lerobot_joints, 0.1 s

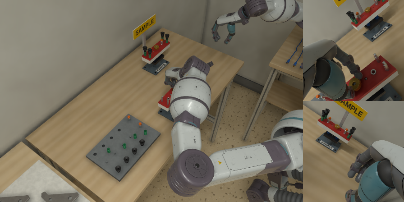R joints 132 47 -68 118 74 -94 59, 690 -115 240, 0 0 -100, 99 15 0, 28, tips 21 34 153, 34 82 155, 9 82 154. L joints -22 114 71 126 74 -71 61, 675 258 150, 1 0 -100, -100 3 -1, 0, tips 6 -43 153, 39 -72 155, 9 -55 88. Torso joints 284. Camera 92 997 1123, 47 -47 -75, -71 -71 0
{"right_j1.pos": 132.5, "right_j2.pos": 47.2, "right_j3.pos": -68.1, "right_j4.pos": 118.5, "right_j5.pos": 74.1, "right_j6.pos": -93.7, "right_j7.pos": 59.5, "right_grip.pos": 24, "right_thumb_x.pos": 21.0, "right_thumb_y.pos": 33.8, "right_thumb_z.pos": 153.0, "right_index_x.pos": 34.1, "right_index_y.pos": 82.5, "right_index_z.pos": 154.9, "right_middle_x.pos": 9.3, "right_middle_y.pos": 82.3, "right_middle_z.pos": 154.5, "left_j1.pos": -21.9, "left_j2.pos": 113.6, "left_j3.pos": 71.0, "left_j4.pos": 125.8, "left_j5.pos": 74.3, "left_j6.pos": -71.3, "left_j7.pos": 61.1, "left_grip.pos": 0, "left_thumb_x.pos": 5.7, "left_thumb_y.pos": -42.8, "left_thumb_z.pos": 153.2, "left_index_x.pos": 38.7, "left_index_y.pos": -72.3, "left_index_z.pos": 155.4, "left_middle_x.pos": 9.0, "left_middle_y.pos": -54.9, "left_middle_z.pos": 88.1, "t1.pos": 284.0}

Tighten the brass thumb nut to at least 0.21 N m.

{"right_j1.pos": 132.5, "right_j2.pos": 47.2, "right_j3.pos": -68.1, "right_j4.pos": 118.4, "right_j5.pos": 74.1, "right_j6.pos": -93.7, "right_j7.pos": 59.5, "right_grip.pos": 24, "right_thumb_x.pos": 21.1, "right_thumb_y.pos": 33.8, "right_thumb_z.pos": 153.0, "right_index_x.pos": 34.0, "right_index_y.pos": 82.5, "right_index_z.pos": 154.9, "right_middle_x.pos": 9.3, "right_middle_y.pos": 82.4, "right_middle_z.pos": 154.4, "left_j1.pos": -22.0, "left_j2.pos": 113.5, "left_j3.pos": 70.9, "left_j4.pos": 125.8, "left_j5.pos": 74.3, "left_j6.pos": -71.1, "left_j7.pos": 61.0, "left_grip.pos": 1, "left_thumb_x.pos": 1.1, "left_thumb_y.pos": -41.6, "left_thumb_z.pos": 153.2, "left_index_x.pos": 42.6, "left_index_y.pos": -73.6, "left_index_z.pos": 155.4, "left_middle_x.pos": 9.0, "left_middle_y.pos": -54.9, "left_middle_z.pos": 87.4, "t1.pos": 284.0}
